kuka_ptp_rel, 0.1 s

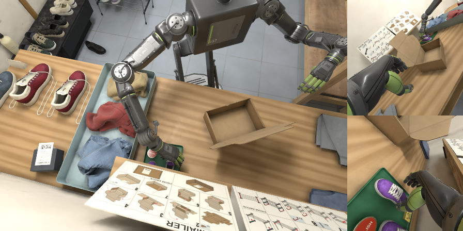R joints 68 67 -83 76 117 -42 -81, 550 -403 74, 32 -13 -94, 41 91 1, 66, tips 15 6 124, 21 87 125, 4 87 126, -12 87 121, -28 87 109. L joints 14 49 17 107 101 -85 -42, 423 306 233, 20 -35 -91, -45 79 -41, 49, tips 15 -15 124, 21 -79 125, 4 -79 125, -12 -80 122, -27 -81 109. Torso joints 432. Base. Camera 685 -418 1078, -33 9 -94, 29 96 -1

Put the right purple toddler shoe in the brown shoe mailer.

R: PTP_REL {A1 -1.22, A2 -0.61, A3 0.28, A4 -0.85, A5 0.53, A6 0.70, A7 -1.13}
R: GRIP(66.4)
L: GRIP(49.4)
